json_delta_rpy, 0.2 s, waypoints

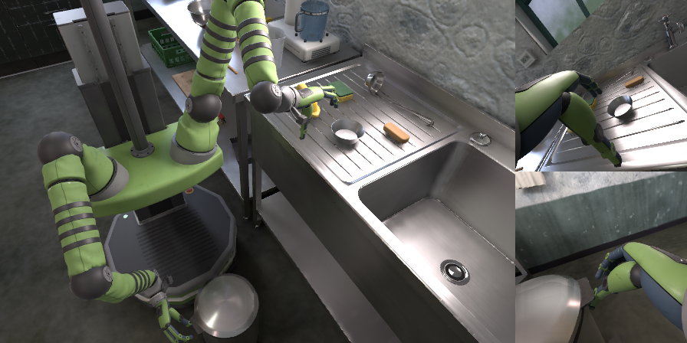R 510 -92 341, 58 53 -62, 79 -56 27, 43, tips 15 12 146, 23 70 144, 6 70 144. L 402 468 1031, -8 43 -90, 15 -89 -44, 118, tips 15 28 141, 23 -110 144, 6 -110 144. Camera 1004 -81 1654, -60 34 -73, 50 87 0

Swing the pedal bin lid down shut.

{"right": {"position": {"x": -4.1, "y": -15.7, "z": 14.2}, "rotation": {"roll": 0.0, "pitch": 0.0, "yaw": -0.1}, "grip": 0.49, "thumb": {"thumb_x": 0.0, "thumb_y": -12.0, "thumb_z": -2.0}, "index": {"index_x": 0.0, "index_y": 9.0, "index_z": 0.0}, "middle": {"middle_x": 0.0, "middle_y": 9.0, "middle_z": 0.0}}, "left": {"position": {"x": 0.0, "y": -0.1, "z": 0.0}, "thumb": {"thumb_x": 0.0, "thumb_y": 0.3, "thumb_z": 0.2}, "index": {"index_x": -0.1, "index_y": 0.6, "index_z": -0.1}, "middle": {"middle_x": -0.1, "middle_y": 0.6, "middle_z": 0.0}}}
